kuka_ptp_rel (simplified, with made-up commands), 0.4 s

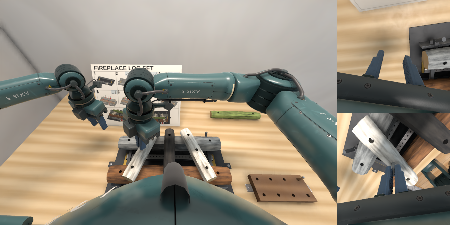R joints 85 3 -86 101 -88 87 -39, 315 99 166, -12 12 -98, -69 -72 0, 6. L joints 85 64 -90 112 -94 87 28, 417 291 133, 0 1 -100, -34 -94 -1, 40. Torso joints 399. Base. Head 2 46. Camera 110 3 528, 70 2 -72, 3 -100 0

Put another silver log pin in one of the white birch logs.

R: PTP_REL {A1 -0.93, A2 -0.02, A3 -1.05, A4 -0.12, A5 -1.10, A6 -0.91, A7 -0.17}
R: GRIP(0.0)
